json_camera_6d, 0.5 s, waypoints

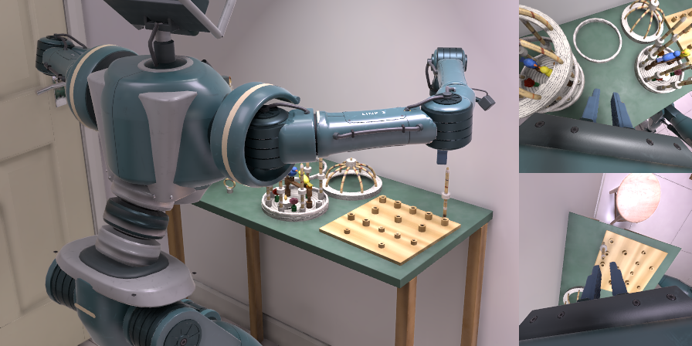R 392 -36 1748, 3 91 41, -22 41 -89, 17. L -75 -73 1997, 57 71 42, 16 40 -90, 21. Base. Camera 864, -4 -91 -41
{"right": {"position": [0.392, -0.036, 1.748], "rotation": [0.976, 0.066, -0.208, -0.217, 0.407, -0.887], "gripper": 0.017}, "left": {"position": [-0.075, -0.073, 1.997], "rotation": [0.807, -0.578, -0.118, 0.158, 0.404, -0.901], "gripper": 0.021}, "base": [0.000, 0.000, 0.000]}

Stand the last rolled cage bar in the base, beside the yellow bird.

{"right": {"position": [0.406, -0.031, 1.748], "rotation": [0.975, 0.055, -0.213, -0.217, 0.408, -0.887], "gripper": 0.017}, "left": {"position": [-0.075, -0.073, 1.997], "rotation": [0.807, -0.578, -0.118, 0.157, 0.404, -0.901], "gripper": 0.021}, "base": [0.000, 0.000, 0.000]}
